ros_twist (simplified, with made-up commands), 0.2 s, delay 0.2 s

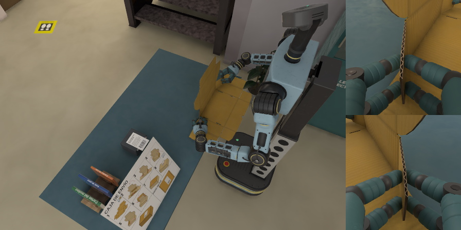R 383 -178 831, 41 82 -39, 89 -46 -4, 0, tips 18 -7 128, 19 7 128, -19 6 129, -19 -7 128. L 381 187 830, 42 -82 -39, -89 -46 4, 0, tips 18 6 129, 19 -7 129, -19 -6 128, -19 7 128. Base. Camera 108 932 2121, 29 -46 -84, -88 -48 -4

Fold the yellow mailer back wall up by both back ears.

right_twist: {linear: {x: -0.033, y: 0.043, z: 0.013}, angular: {x: -0.02, y: 0.29, z: -0.66}}
right_gripper: {position: 0.000}
right_thumb: {thumb_x: 0.000, thumb_y: 0.000, thumb_z: 0.000}
right_index: {index_x: 0.000, index_y: 0.000, index_z: 0.000}
right_middle: {middle_x: 0.000, middle_y: 0.000, middle_z: 0.000}
right_ring: {ring_x: 0.000, ring_y: 0.000, ring_z: 0.000}
left_twist: {linear: {x: -0.033, y: -0.045, z: 0.013}, angular: {x: 0.01, y: 0.28, z: 0.64}}
left_gripper: {position: 0.000}
left_thumb: {thumb_x: 0.000, thumb_y: 0.000, thumb_z: 0.000}
left_index: {index_x: 0.000, index_y: 0.000, index_z: 0.000}
left_middle: {middle_x: 0.000, middle_y: 0.000, middle_z: 0.000}
left_ring: {ring_x: 0.000, ring_y: 0.000, ring_z: 0.000}
cmd_vel: {linear: {x: 0.000, y: 0.000}, angular: {z: 0.00}}
